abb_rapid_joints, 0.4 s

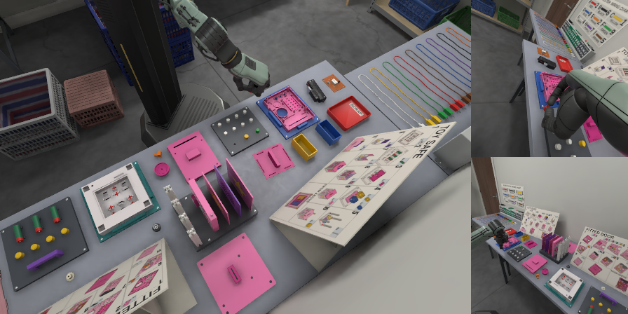R joints 46 -2 110 32 -89 -56, 441 -212 62, -1 0 -100, 97 25 -1, 0, tips 22 42 129, 25 66 131, 8 54 76, -13 51 67. Torso joints 713. Base. Camera 570 -810 770, -13 43 -89, 95 31 1
MoveAbsJ [46.5,-1.6,110.2,31.6,-89.2,-56.0], vmax, fine, tool0;
g_MoveTo 0.0;
Set_thumb [22.2,42.2,128.6];
Set_index [24.6,66.4,130.9];
Set_middle [8.4,54.3,75.7];
Set_ring [-13.4,51.4,67.4];
Set_torso [713.1];
Set_base [0.0,0.0,0.0];

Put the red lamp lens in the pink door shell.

MoveAbsJ [36.5,1.4,108.3,27.0,-84.7,-45.5], vmax, fine, tool0;
Set_thumb [23.2,49.0,125.5];
Set_index [25.8,60.4,127.7];
Set_middle [8.4,54.4,75.6];
Set_ring [-13.4,50.6,68.0];
Set_base [-0.1,0.0,0.0];
